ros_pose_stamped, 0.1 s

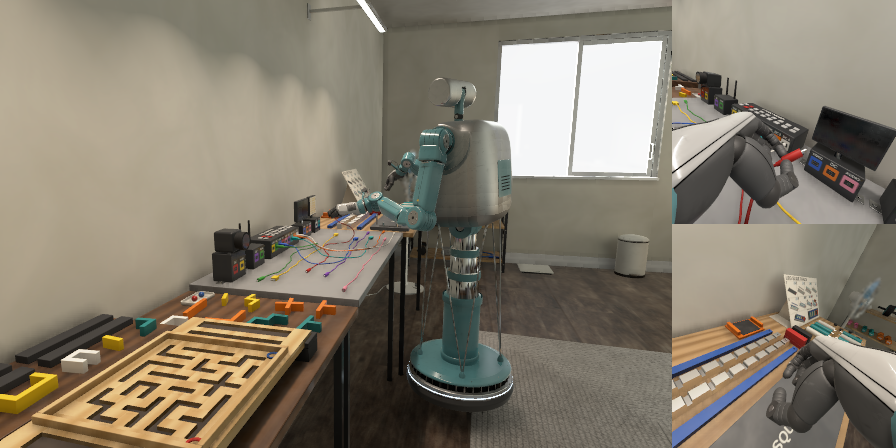R 541 -235 188, 33 27 -90, 64 -77 0, 9, tips 18 30 106, 18 64 108, 6 43 74. L 524 278 115, 84 -10 -53, -21 -97 -14, 0, tips 18 -36 106, 19 -56 108, 7 -45 62. Base. Camera -670 1859 436, 59 -79 -18, -80 -59 0
right_pose: {position: {x: 0.5412, y: -0.2352, z: 0.1881}, orientation: {x: -0.917, y: -0.335, z: -0.206, w: 0.073}}
right_gripper: {position: 0.0090}
right_thumb: {thumb_x: 0.0176, thumb_y: 0.0299, thumb_z: 0.1061}
right_index: {index_x: 0.0175, index_y: 0.0643, index_z: 0.1081}
right_middle: {middle_x: 0.0063, middle_y: 0.0435, middle_z: 0.0743}
left_pose: {position: {x: 0.5237, y: 0.2778, z: 0.1151}, orientation: {x: -0.867, y: 0.126, z: -0.483, w: 0.010}}
left_gripper: {position: 0.0000}
left_thumb: {thumb_x: 0.0176, thumb_y: -0.0356, thumb_z: 0.1061}
left_index: {index_x: 0.0185, index_y: -0.0558, index_z: 0.1081}
left_middle: {middle_x: 0.0066, middle_y: -0.0453, middle_z: 0.0623}
base: {forward: 0.0000, left: 0.0000, turn_left: 0.000}

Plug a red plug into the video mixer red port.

right_pose: {position: {x: 0.5413, y: -0.2349, z: 0.1880}, orientation: {x: -0.917, y: -0.335, z: -0.205, w: 0.073}}
right_thumb: {thumb_x: 0.0177, thumb_y: 0.0296, thumb_z: 0.1062}
right_index: {index_x: 0.0175, index_y: 0.0640, index_z: 0.1080}
right_middle: {middle_x: 0.0062, middle_y: 0.0434, middle_z: 0.0737}
left_pose: {position: {x: 0.5191, y: 0.3218, z: 0.1118}, orientation: {x: -0.879, y: 0.061, z: -0.469, w: 0.061}}
left_thumb: {thumb_x: 0.0196, thumb_y: -0.0476, thumb_z: 0.0991}
left_index: {index_x: 0.0210, index_y: -0.0438, index_z: 0.1002}
left_middle: {middle_x: 0.0066, middle_y: -0.0453, middle_z: 0.0620}
base: {forward: 0.0002, left: 0.0001, turn_left: 0.000}
